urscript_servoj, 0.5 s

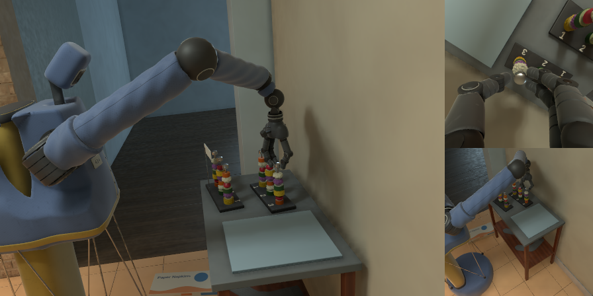R joints 121 10 -122 84 -67 32 39, 851 12 201, 0 -1 -100, -54 84 -1, 29, tips 0 -27 177, 15 25 178, -15 25 178. Torso joints 612. Base. Camera 556 -1371 736, 5 95 -31, 99 -8 -9
servoj([2.1129, 0.1776, -2.1360, 1.4724, -1.1740, 0.5627, 0.6802])
rq_move(207)
set_thumb([0.000, -0.027, 0.177])
set_index([0.015, 0.025, 0.178])
set_middle([-0.015, 0.025, 0.178])
set_torso([0.612])
set_base([0.000, 0.000, 0.0000])

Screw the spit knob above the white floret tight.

servoj([2.2043, 0.1138, -2.3039, 1.4984, -0.9797, 0.6597, -0.2637])
set_index([0.015, 0.024, 0.178])
set_middle([-0.015, 0.024, 0.178])
set_base([0.000, 0.000, -0.0002])
